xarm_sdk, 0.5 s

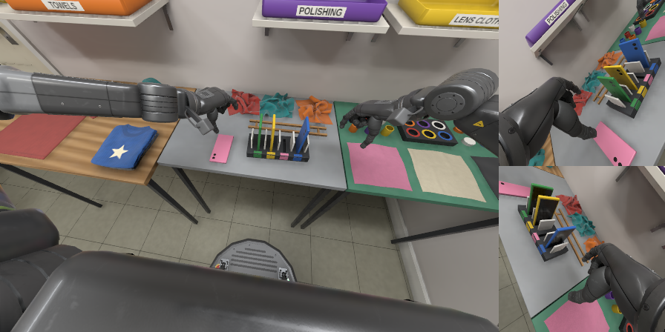R 491 -253 171, 0 0 -100, 83 55 0, 50, tips 15 2 125, 15 91 126, 7 44 74, -10 41 66, -21 39 60. L 492 143 189, 31 -12 -94, -80 51 -33, 57, tips 15 3 124, 15 -96 125, 6 -44 74, -10 -40 66, -22 -39 60. Base. Head 8 54. Camera 97 10 555, 52 8 -85, 14 -99 -1
right.set_servo_cartesian([491.3, -253.1, 170.7, -180.0, 0.0, 123.7])
right.set_gripper_position(444)
right.move_thumb(14.6, 2.2, 124.7)
right.move_index(14.6, 91.2, 125.8)
right.move_middle(6.7, 43.5, 73.6)
right.move_ring(-9.6, 40.5, 65.9)
right.move_little(-21.0, 39.4, 59.8)
left.set_servo_cartesian([491.6, 143.2, 188.5, -160.9, 3.6, -121.2])
left.set_gripper_position(509)
left.move_thumb(14.7, 2.7, 124.3)
left.move_index(14.9, -96.0, 125.4)
left.move_middle(6.2, -43.5, 74.4)
left.move_ring(-10.2, -40.1, 65.7)
left.move_little(-21.6, -38.8, 59.6)
base.move(0.0, 0.0, 0.0)
head.move(8.0, 54.0)

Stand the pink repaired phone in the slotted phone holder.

right.set_servo_cartesian([491.0, -253.0, 171.2, -180.0, 0.1, 123.7])
right.set_gripper_position(446)
right.move_thumb(14.7, 1.8, 124.7)
right.move_index(14.6, 91.4, 125.8)
right.move_middle(6.7, 43.6, 73.7)
right.move_ring(-9.6, 40.6, 66.0)
right.move_little(-21.2, 39.4, 59.5)
left.set_servo_cartesian([476.6, 164.7, 164.4, -158.5, 19.0, -131.9])
left.set_gripper_position(510)
left.move_thumb(14.6, 2.7, 124.3)
left.move_index(15.0, -96.3, 125.3)
left.move_middle(6.3, -43.7, 73.8)
left.move_ring(-10.3, -40.3, 64.9)
left.move_little(-21.4, -38.7, 59.7)
